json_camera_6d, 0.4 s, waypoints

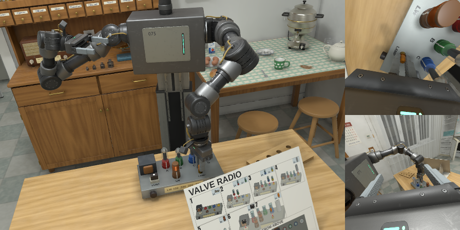R -296 -278 1223, 96 14 -23, -27 55 -79, 110. L 113 209 1230, 8 85 53, -47 -44 77, 14. Base. Camera 912, -7 -85 -53
{"right": {"position": [-0.296, -0.278, 1.223], "rotation": [-0.010, -0.826, -0.564, -0.268, 0.546, -0.794], "gripper": 0.110}, "left": {"position": [0.113, 0.209, 1.230], "rotation": [-0.881, 0.304, -0.362, -0.466, -0.437, 0.769], "gripper": 0.014}, "base": [0.000, 0.000, 0.000]}

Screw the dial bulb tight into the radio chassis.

{"right": {"position": [-0.297, -0.278, 1.223], "rotation": [-0.011, -0.826, -0.564, -0.268, 0.546, -0.794], "gripper": 0.110}, "left": {"position": [0.112, 0.208, 1.229], "rotation": [-0.906, -0.164, 0.391, 0.418, -0.504, 0.756], "gripper": 0.011}, "base": [0.000, 0.000, 0.001]}
